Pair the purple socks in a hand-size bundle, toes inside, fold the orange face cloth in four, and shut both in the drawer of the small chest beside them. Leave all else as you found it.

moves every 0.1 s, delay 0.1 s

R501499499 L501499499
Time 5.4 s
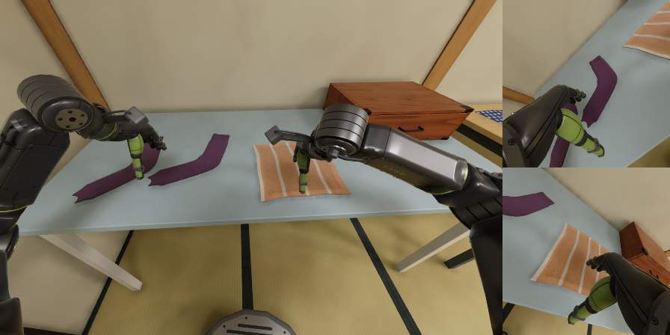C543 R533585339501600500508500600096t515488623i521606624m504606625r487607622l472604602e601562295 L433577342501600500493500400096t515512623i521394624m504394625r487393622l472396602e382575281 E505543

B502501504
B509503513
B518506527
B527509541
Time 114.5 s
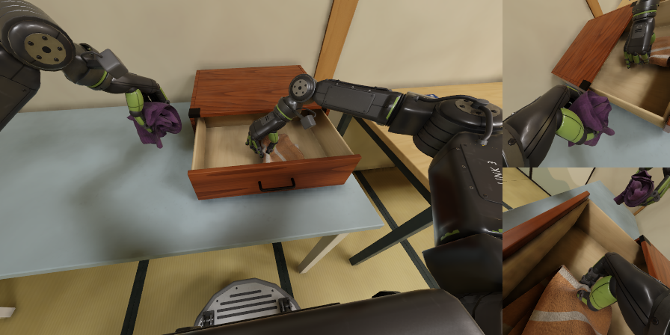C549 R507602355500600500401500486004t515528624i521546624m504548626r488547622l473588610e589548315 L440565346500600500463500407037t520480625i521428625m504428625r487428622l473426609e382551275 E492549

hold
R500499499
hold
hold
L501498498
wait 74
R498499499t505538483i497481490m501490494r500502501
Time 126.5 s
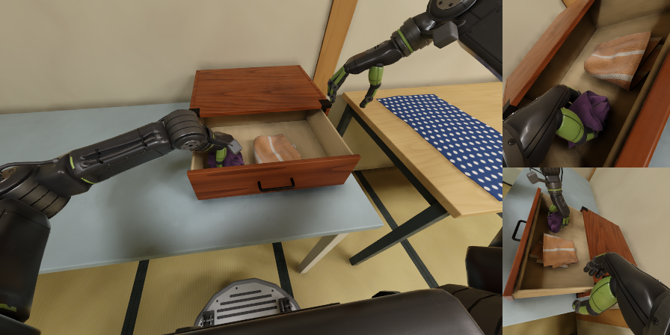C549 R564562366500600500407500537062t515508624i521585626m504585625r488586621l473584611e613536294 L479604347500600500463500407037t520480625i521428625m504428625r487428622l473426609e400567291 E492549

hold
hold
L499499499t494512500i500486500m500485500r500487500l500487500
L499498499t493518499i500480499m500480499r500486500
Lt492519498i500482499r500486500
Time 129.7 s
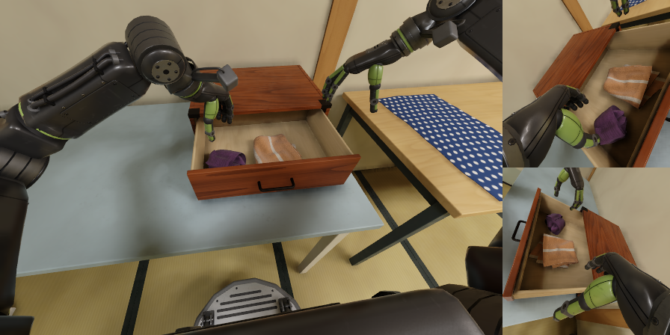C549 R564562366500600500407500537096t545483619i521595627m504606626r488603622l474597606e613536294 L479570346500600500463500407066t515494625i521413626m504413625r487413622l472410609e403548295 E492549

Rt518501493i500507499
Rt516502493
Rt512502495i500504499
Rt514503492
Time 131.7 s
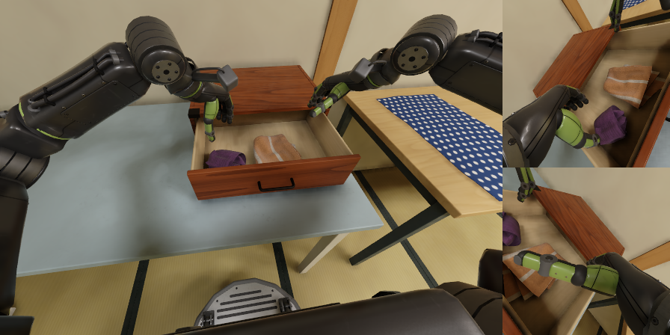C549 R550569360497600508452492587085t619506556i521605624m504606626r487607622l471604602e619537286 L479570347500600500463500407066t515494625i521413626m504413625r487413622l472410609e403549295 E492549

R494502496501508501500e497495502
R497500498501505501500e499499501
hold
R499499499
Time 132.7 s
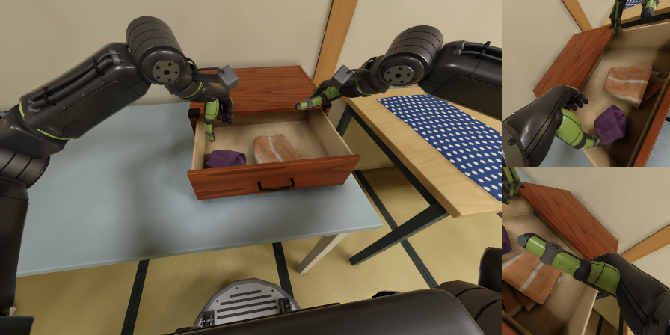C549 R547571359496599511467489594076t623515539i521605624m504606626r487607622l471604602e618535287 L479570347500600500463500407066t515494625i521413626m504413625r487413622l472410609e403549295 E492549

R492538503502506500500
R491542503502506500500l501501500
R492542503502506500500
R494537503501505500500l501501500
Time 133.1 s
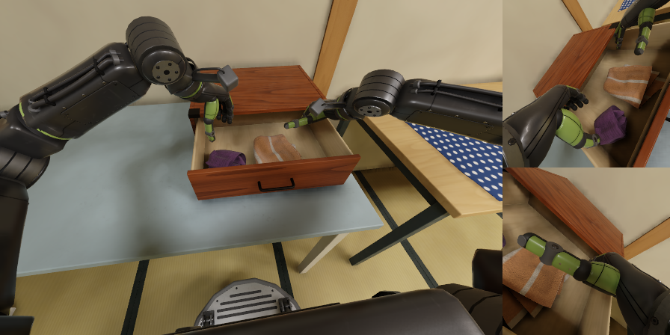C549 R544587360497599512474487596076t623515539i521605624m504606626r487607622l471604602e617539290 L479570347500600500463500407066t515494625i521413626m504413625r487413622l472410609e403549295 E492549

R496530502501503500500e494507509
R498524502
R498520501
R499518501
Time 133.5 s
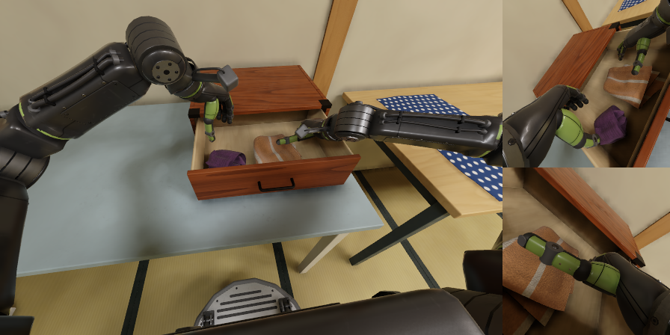C549 R542601362497599514479486597076t623515539i521605624m504606626r487607622l471603603e614543294 L479570347500600500463500407066t515494625i521413626m504413625r487413622l472410609e403549295 E492549

R499514501
R499507501
hold
Rm500500499
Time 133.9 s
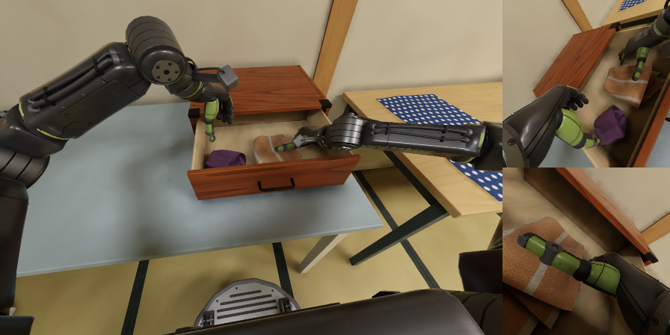C549 R542608363497599514479486597076t623515539i521605624m504606626r487607622l471603603e614546295 L479570347500600500463500407066t515494625i521413626m504413625r487413622l472410609e403549295 E492549

hold
R499499500
R498499506
R495498512501499500500
R493498518501498500500
R492498521501498501500
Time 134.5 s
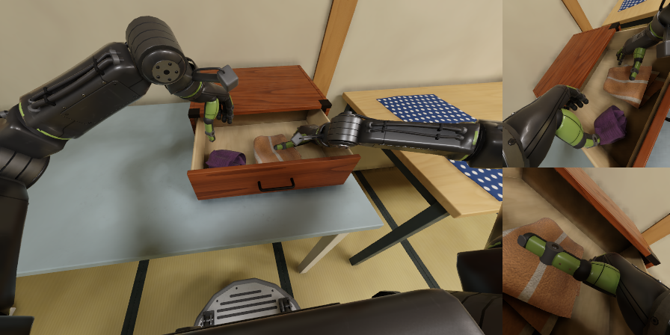C549 R541608366497599514478486597076t623515539i521605624m504606625r487607622l471603603e612546297 L479570347500600500463500407066t515494625i521413626m504413625r487413622l472410609e403549295 E492549

R487499519501497501500
R482499513501497500500e484495515
R478499505501497500500e483496515
R475498499501497500500
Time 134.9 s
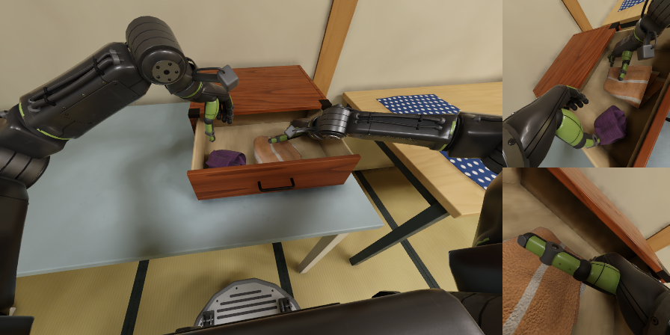C549 R536608373496599515475485596076t623515539i521605624m504606625r487607622l471603603e607545302 L479570346500600500463500407066t515494625i521413626m504413625r487413622l472410609e403549295 E492549

R476499495500497500500
R478498493499497500500
R488498490498499499500
R498498487498501499500
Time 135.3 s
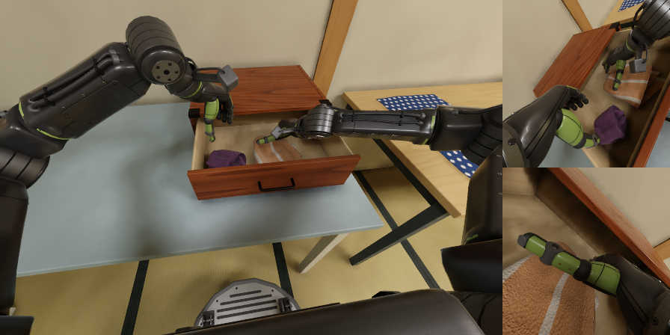C549 R526608372495599514470485594076t623515539i521605624m504606625r487607622l471603603e601545307 L479570346500600500463500407066t515494625i521413626m504413625r487413622l472410609e403548295 E492549

R503497486497503499500
R504497487497503499500
R504497487497503499500
R504497487497504499500
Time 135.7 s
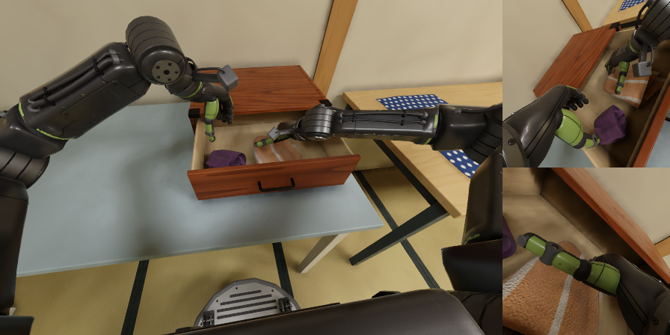C549 R526607367497599510473489596076t623515539i521605624m504606625r488607622l471603603e602544306 L479570346500600500463500407066t515494625i521413626m504413625r487413622l472410609e403549295 E492549

R504496488497505499500
R503496488497505499500
R503497488496507499500
R503497489496508499500e498494501
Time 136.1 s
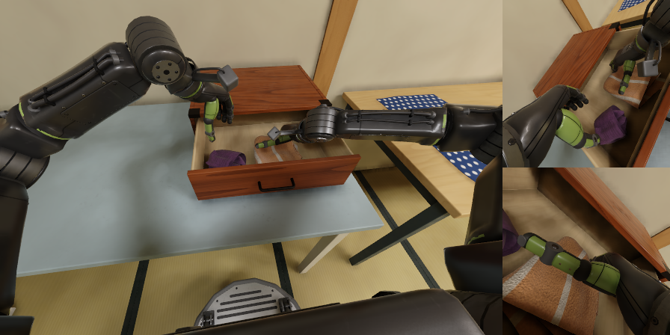C549 R528606362499600506479494598076t623515539i521606624m504606625r488607622l471603603e603543305 L479570346500600500463500407066t515494625i521413626m504413625r487413622l472410609e403549295 E492549

R503497490497508499500e498494501
R502497490497508499500e497497502
R501498493498505500500e498497501
Re500498500
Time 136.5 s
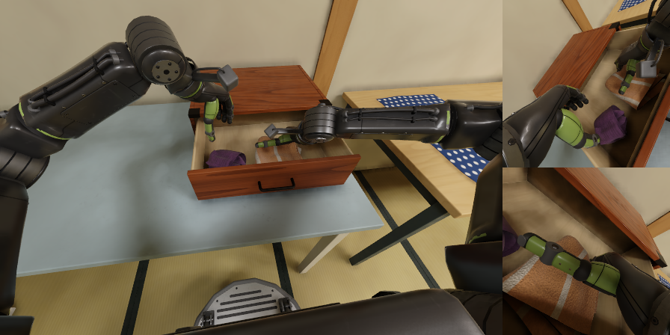C549 R530605357500600501491499600076t623515539i521606624m504606625r488607622l471603603e602541306 L479570346500600500463500407066t515494625i521413626m504413625r487413622l472410609e403548295 E492549

hold
hold
hold
hold
R499494504t489487531i500489501m500487500r500488500l501492504 L493497498500502500500
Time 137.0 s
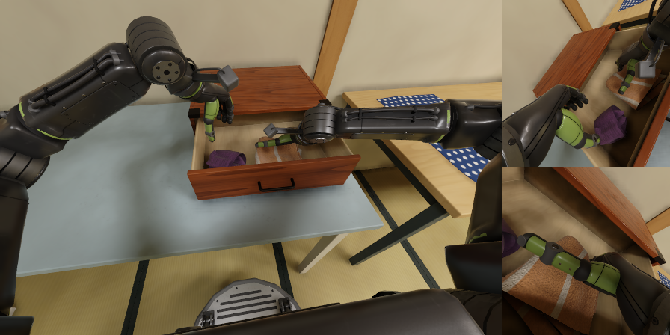C549 R530606357500600500493500600076t623515539i521606624m504606625r488607622l471603603e602541306 L479570346500600500463500407066t515494625i521413626m504413625r487413622l472410609e403549295 E492549

R498488509t468480558 L486496496500505500500
R498477507t439480570i500487500m500487500r500489500l501492504 L476494494500508500500
R499470503t415493556i500489500m500487501r500488500l501492503 L469493493500511500500
R501475503501499500500t421504530i500488500m500487500r500488500l501492503 L463491492500514500500
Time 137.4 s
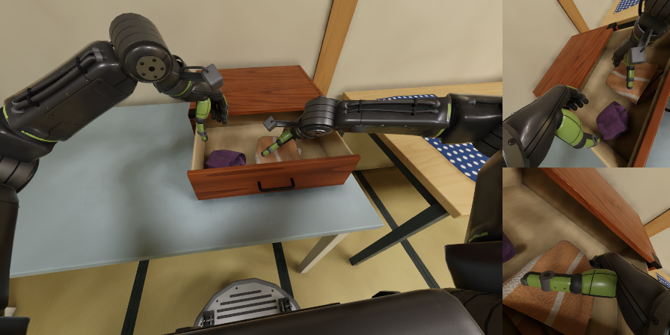C549 R529601360500600500492500600083t594495594i521594625m504594625r488595622l472595607e601539306 L474569345500600500457500410066t515494625i521413626m504413625r487413622l472410609e398549292 E492549

R503486505502498500500i500487500m500488500r500488500l501493502 L460491491500515500500
R503494505t478510501i500488500m500488500r500488500l501489501 L462491492500514500500
R502498504501499500500t494509499i500495500m500495500r500490500l501489500 L467492493500513500500
R501499503501498500500t499510500i501495500m500495500r500495500l500491499 L475494494500510500500
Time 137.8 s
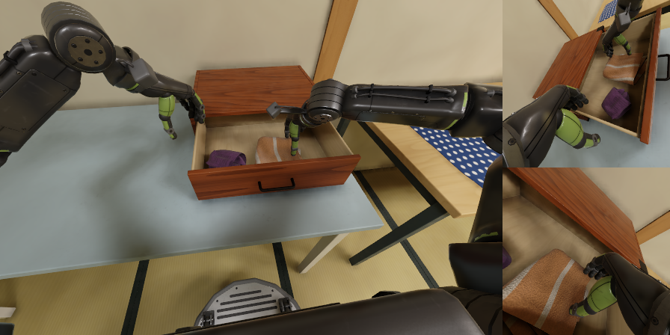C549 R530594362500600502491498600066t518499625i521580625m504580625r488582622l472586610e603537305 L460566343500600500441500419066t515494625i521413626m504413625r487413622l472410609e388552282 E492549

R502499502t500511500r500497500l500498499 L482496496500506500500
R502499502t500512500i500497500l500499500 L491497497500503500500
R502500502501499500500t500511500m500499500
R501500502t500509499i500494499m500497499
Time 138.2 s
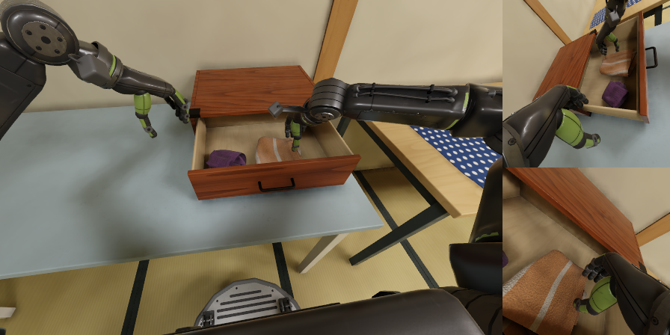C549 R531594363500600503489497599045t515514625i521573625m504574625r488574622l472577609e603537304 L450564341500600501431501428066t515494625i521413626m504413625r487413622l472410609e384552278 E492549

R502499501t500504500i500499500m500499500
R501499501501499500500t501510498i500495499m500497499
R501499502t500499500i500503500m500501500
R502499502501499500500t500498500
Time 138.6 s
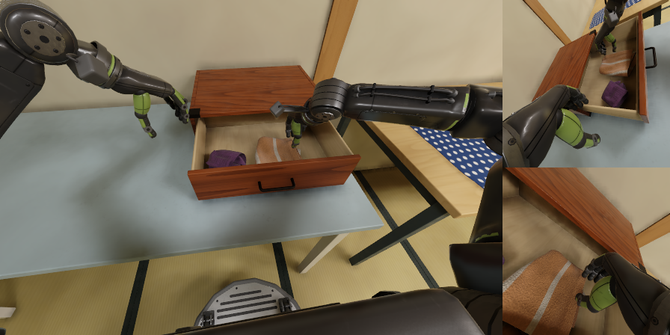C549 R532594364500600504488496599033t515523624i521570625m504572625r488574622l473576609e604538304 L450564341500600500431500428066t515494625i521413626m504413625r487413622l472410609e384552278 E492549

R502499502i500504501m500502501
R501499501501499501500
R501499501
hold
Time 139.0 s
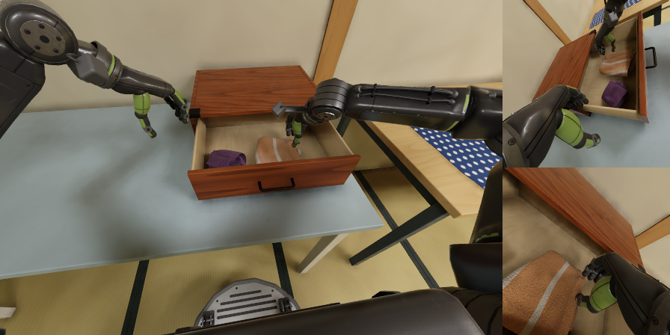C549 R532594366500600505487495599037t515521624i521573625m504573625r488574622l473576609e604538304 L450564341500600500431500428066t515494625i521413626m504413625r487413622l472410609e384552278 E492549

hold
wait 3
R501499499
hold
hold
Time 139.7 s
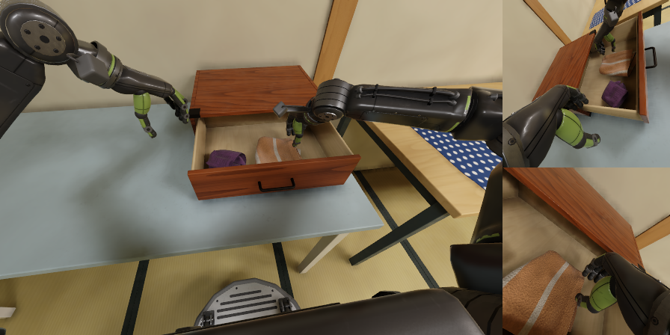C549 R533594366499600505486495599037t515521624i521573626m504573625r488574622l473576609e605538304 L450564341500600500431500428066t515494625i521413626m504413625r487413622l472410609e384552278 E492549

hold
R498502503501499500500
R497505507503498500500
R496508511504497500500
R495510512505497501500e495505505
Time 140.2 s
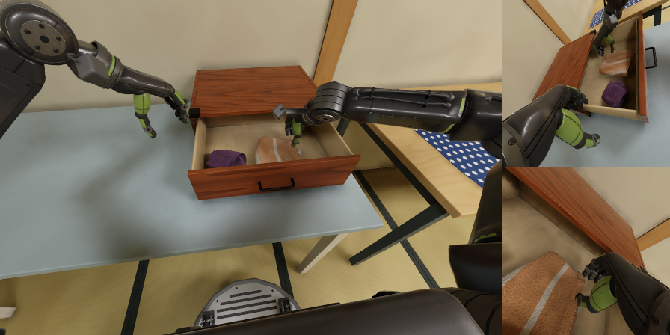C549 R532596368499600508484492598037t515521624i521573626m504573625r488574622l473576609e604539304 L450564341500600500431500428066t515494625i521413626m504413625r487413622l472410609e384552278 E492549

R495509510504498501500e496503504
R496506508504498501500
R498503504
hold
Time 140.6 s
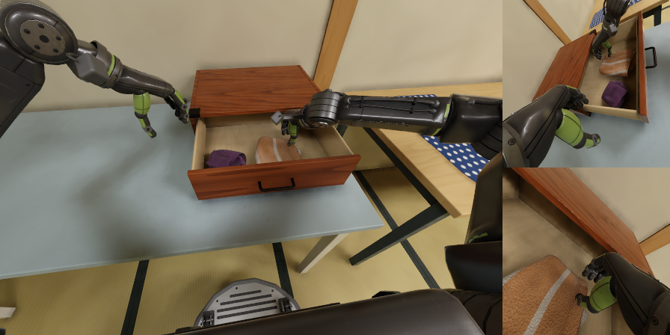C549 R530600373497599513481486597037t515521624i521573626m504573625r488574622l473576609e602541306 L450564341500600500431500428066t515494625i521413626m504413625r487413622l472410609e384552278 E492549

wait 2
R500504500499500500500t500504501i500494500m500495500r500495500l500496500
R500509502498500499500
R499512503496500499500t500505500i500494500m500495500r500495500l500496500
R499511503495500499500t500506500i500494500m500495500r500495500l500496500
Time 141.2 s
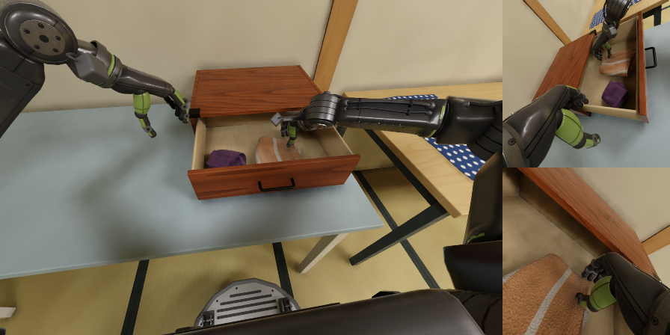C549 R530602374498599512481488597031t515523625i521569626m504570625r488570622l472573609e602542307 L450564341500600500431500428066t515494625i521413626m504413625r487413622l472410609e384552278 E492549

R499510503496500499500i500494500m500495500r500495500l500495500
R500511503497500499500t500501500i500494500m500495500r500495500l500495500
Ri500494500m500495500r500495500l500494500
R501510501499501500500i500494500m500495500r500495500l500494500
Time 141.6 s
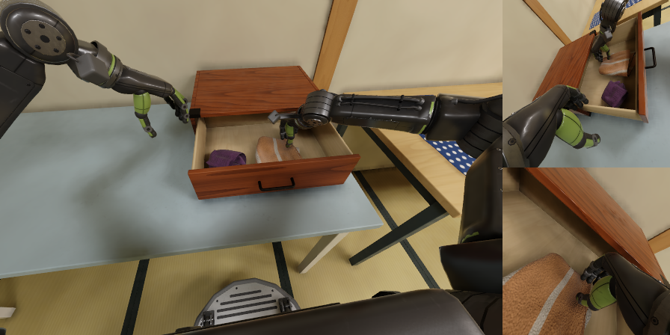C549 R529603375499600506480494598025t514523625i521562626m504564625r488564622l472567609e599542309 L450564341500600501431501428066t515494625i521413626m504413625r487413622l472410609e384552279 E492549

Ri500493500m500495500r500494500l500494500
Ri500493500m500494500r500494500l500494500
R502510499i500493500m500494500r500494500l500494500
Ri500493499m500494500r500494500l500494500
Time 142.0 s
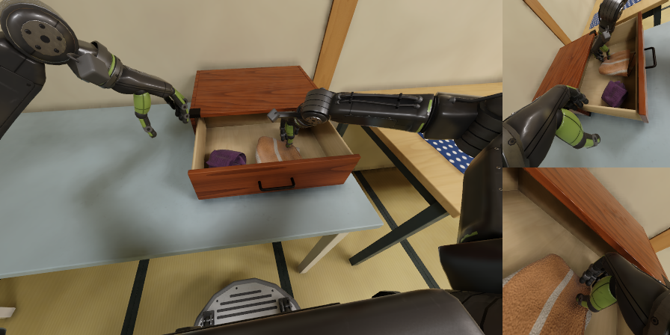C549 R529603376499600505481495598020t513522625i521555626m504558626r488557622l472560610e599542310 L450564341500600501431500428066t515494625i521413626m504413625r487413622l472410609e384552279 E492549

Ri500494498m500494499r500494500l501494500
Rm500494500r500494500l501494500
Rm500494500r500495500l501494500
Rt503514498i499497499m500498499
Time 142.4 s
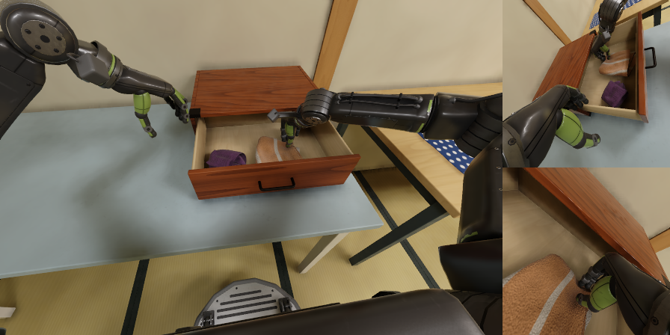C549 R529604376499600505481495598012t513522625i521548625m504551626r488550622l472553610e599542310 L450564341500600501431501428066t515494625i521413626m504413625r487413622l472410609e384552279 E492549

Rt504530492i498489495m500495496
Rt506544482i497481490m501491493
Rt507544480i499480489m501490494
hold
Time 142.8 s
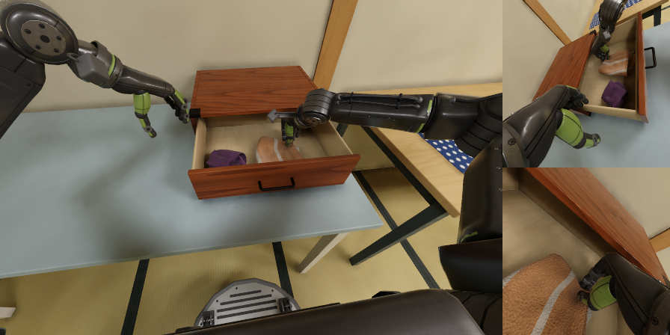C549 R529604375499600505481495598004t513528624i518546624m505548624r488547622l473549610e599542310 L450564341500600501431501428066t515494625i521413626m504413625r487413622l472410609e384552279 E492549

Rt506542480i498479488m499489494
Rt506542480m500488494
R501508499t506542480m500487494
R501504498501501498500t507543479
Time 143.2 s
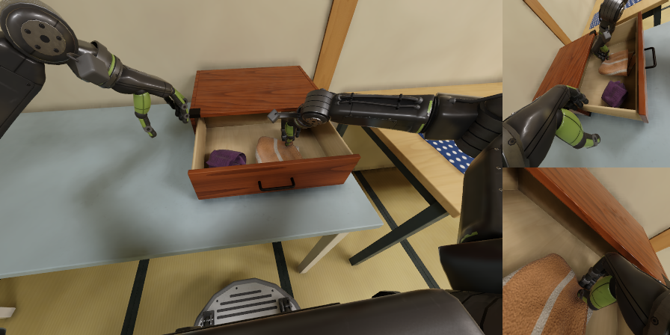C549 R529604375499600505481495598003t514529624i521547624m504549625r488547622l473548610e599542310 L450564341500600501431501428066t515494625i521413626m504413625r487413622l472410609e384552279 E492549

R500499496502502497500
R499493494503504496500
R497487492503504495500m500486492
R495482490503505494500e490486504
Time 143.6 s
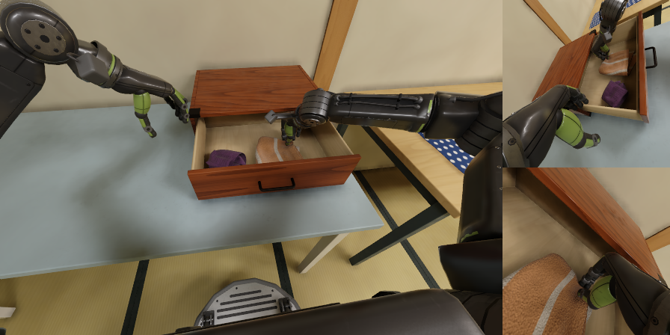C549 R529602374503600507484493598002t514531624i521548625m505549626r488547622l473548610e598541309 L450564341500600500431500428066t515494625i521413626m504413625r487413622l472410609e384552278 E492549

R493480488502507493500
R491479487501508493500
R490479487501508492500
R489480488501509491500
